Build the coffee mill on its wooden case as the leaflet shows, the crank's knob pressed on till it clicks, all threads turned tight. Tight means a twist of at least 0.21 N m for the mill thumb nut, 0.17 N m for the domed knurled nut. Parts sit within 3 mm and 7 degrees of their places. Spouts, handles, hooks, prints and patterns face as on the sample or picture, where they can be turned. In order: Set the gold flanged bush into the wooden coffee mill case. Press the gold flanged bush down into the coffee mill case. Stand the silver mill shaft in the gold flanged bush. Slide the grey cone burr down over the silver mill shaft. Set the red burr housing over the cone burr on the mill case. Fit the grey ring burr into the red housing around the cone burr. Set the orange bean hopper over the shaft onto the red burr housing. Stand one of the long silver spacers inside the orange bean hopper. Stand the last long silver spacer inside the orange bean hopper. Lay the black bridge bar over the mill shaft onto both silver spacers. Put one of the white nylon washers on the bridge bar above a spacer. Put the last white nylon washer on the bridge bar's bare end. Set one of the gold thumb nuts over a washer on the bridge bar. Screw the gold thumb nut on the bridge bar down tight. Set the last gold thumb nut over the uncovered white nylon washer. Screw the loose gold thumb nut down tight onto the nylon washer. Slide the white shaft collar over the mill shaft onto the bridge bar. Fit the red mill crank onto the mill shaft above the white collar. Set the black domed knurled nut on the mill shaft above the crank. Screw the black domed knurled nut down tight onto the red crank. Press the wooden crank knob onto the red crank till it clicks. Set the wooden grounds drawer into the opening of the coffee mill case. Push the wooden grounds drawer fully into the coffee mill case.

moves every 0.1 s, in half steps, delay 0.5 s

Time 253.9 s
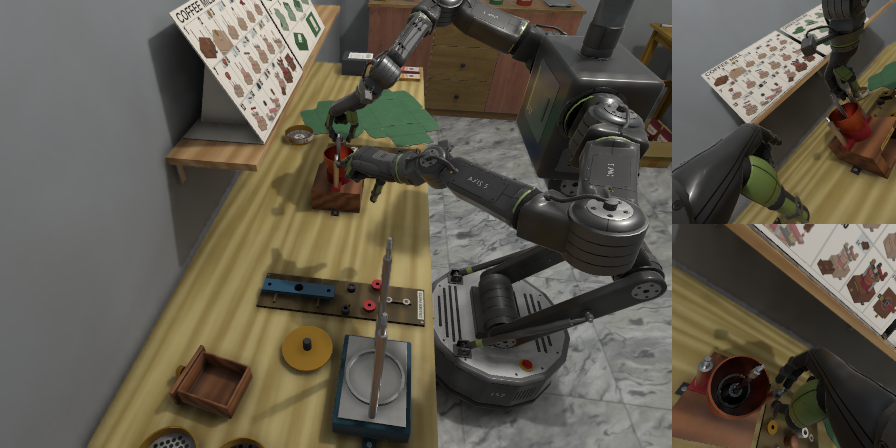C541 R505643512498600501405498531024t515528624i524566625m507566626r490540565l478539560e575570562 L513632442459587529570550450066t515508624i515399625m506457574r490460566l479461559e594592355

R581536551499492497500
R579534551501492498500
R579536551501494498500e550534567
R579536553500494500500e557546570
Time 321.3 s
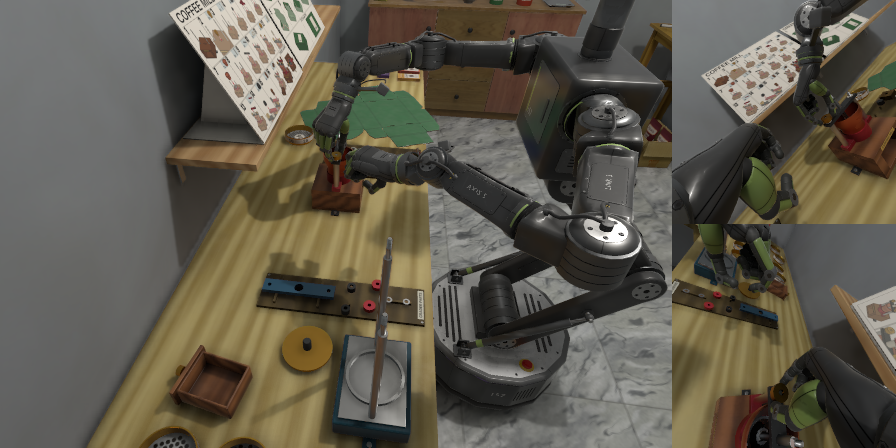C541 R501641483503600504438505422013t515527624i515566625m507544574r490540566l479539559e568599554 L513632442459586529570550449013t517473606i518434608m506456574r490460566l478461560e595600354

Rm500500497r500500497l501501498
Rm500500497r500500497l500500498
Rm500500497r500500497l500500498
hold
Rm500500497r500501497l500501498
hold
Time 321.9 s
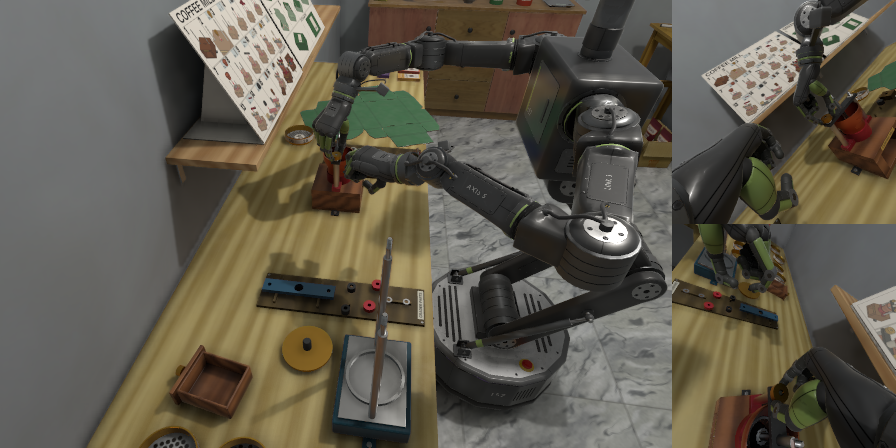C541 R501641483503600504438505422010t515528624i515563625m507544571r490540563l479539557e568599554 L513632442459587529570550449013t517473606i518434608m506456574r490460566l478461560e595600354

Rm500500497l500501498
R504494501r499501498l500501498
hold
Rm500501499r500501499
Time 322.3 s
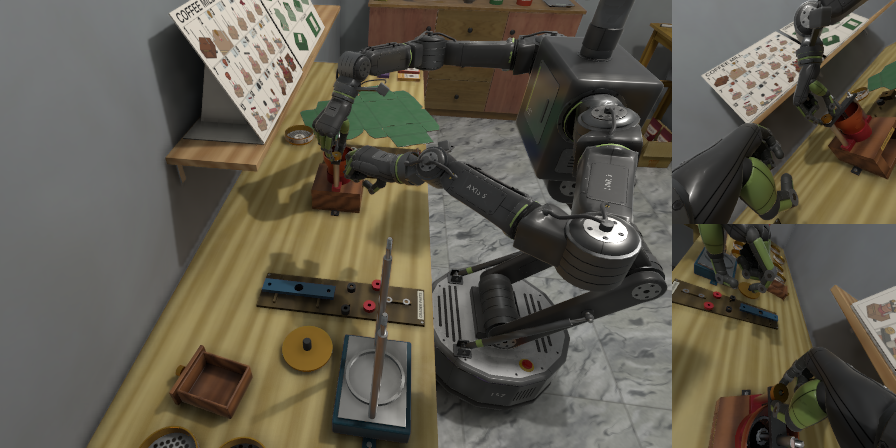C541 R501641483503600504438505422010t515528624i515564625m507544567r490540559l479540554e568599554 L513632442459586529570550449013t517473606i518434608m506456574r490460566l478461560e595600354

hold
hold
R504494501503518499500t503530488i505471487
R504494501503534499500t506543478i509459476
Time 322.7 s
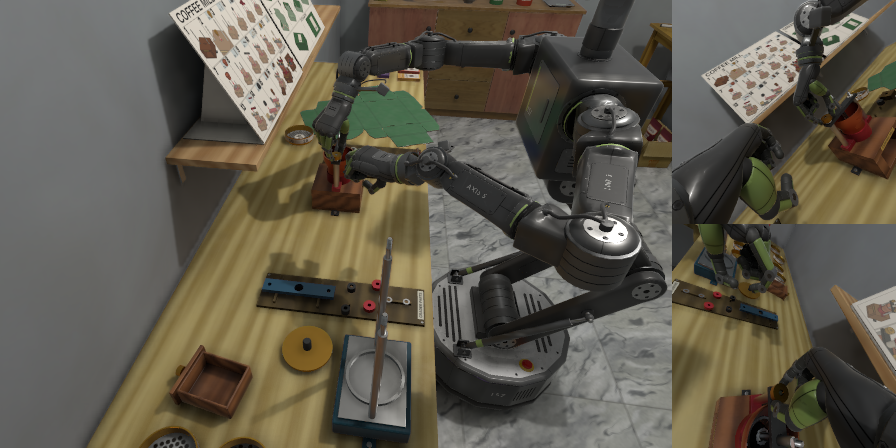C541 R501641483503600504438505422010t515528624i515564625m507544564r490541557l478541551e568599554 L513632442459587529570550449013t517473606i518434608m506456574r490460566l478461560e595600354

R504494501500538500500t507544477i509458475r499501500
R504494501500538500500t509545476i509457474e501480503
R501494503500538500500
R501494503500538500500
R501494503500538500500
R501494503500538500500
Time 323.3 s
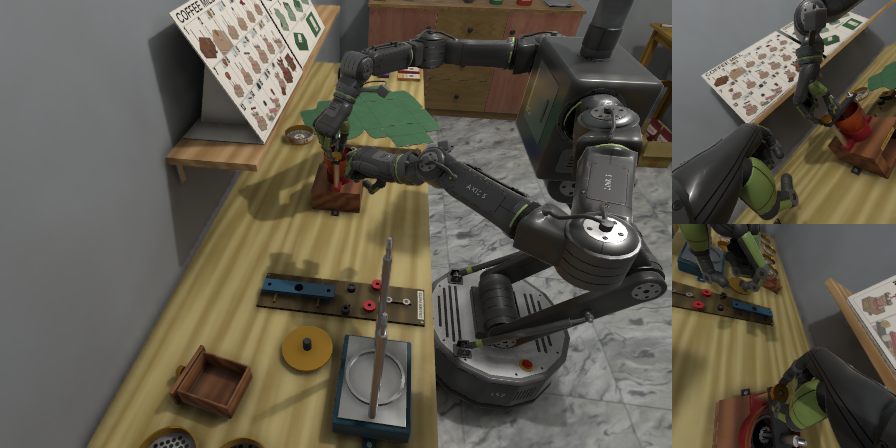C541 R501641483504600504429506430010t513529623i516563625m507545563r490542556l478542551e568598555 L513632442459587529570550449013t517473606i518434608m506456574r490460566l478461560e595600354

R503494503502540501500
R503494503503540499500t513544476
R502494505501538498500
R502494505500538500500
